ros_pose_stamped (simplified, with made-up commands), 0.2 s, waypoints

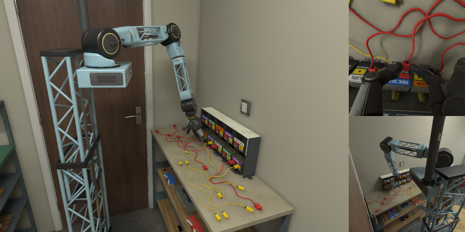R 623 281 73, 35 11 -93, -32 95 -1, 15, tips 0 -23 175, 30 123 158, 0 16 177, -30 124 157. Base. Camera 285 -1076 737, 11 94 -34, 99 -11 2
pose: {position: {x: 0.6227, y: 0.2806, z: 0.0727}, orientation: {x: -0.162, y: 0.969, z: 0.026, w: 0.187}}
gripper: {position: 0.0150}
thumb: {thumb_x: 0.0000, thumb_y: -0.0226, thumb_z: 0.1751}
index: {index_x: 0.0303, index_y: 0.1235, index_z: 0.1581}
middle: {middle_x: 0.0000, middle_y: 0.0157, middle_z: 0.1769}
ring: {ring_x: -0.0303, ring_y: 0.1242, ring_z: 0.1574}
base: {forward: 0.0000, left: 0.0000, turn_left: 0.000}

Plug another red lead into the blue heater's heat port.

pose: {position: {x: 0.6293, y: 0.2837, z: 0.0685}, orientation: {x: -0.173, y: 0.966, z: 0.034, w: 0.190}}
gripper: {position: 0.0003}
thumb: {thumb_x: 0.0000, thumb_y: 0.0019, thumb_z: 0.1637}
index: {index_x: 0.0303, index_y: 0.1259, index_z: 0.1557}
middle: {middle_x: 0.0000, middle_y: -0.0193, middle_z: 0.1577}
ring: {ring_x: -0.0303, ring_y: 0.1275, ring_z: 0.1540}
base: {forward: 0.0001, left: 0.0000, turn_left: 0.000}
